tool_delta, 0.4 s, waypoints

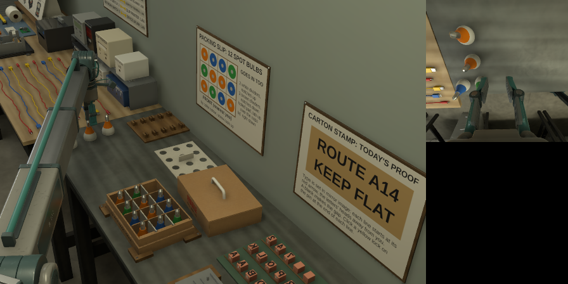R -431 916 1656, 0 100 -1, 53 -1 -85, 36. Base. Camera 1868, 1 52 85, 100 -2 0

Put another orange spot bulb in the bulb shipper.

R511420501501500500500 B500500500
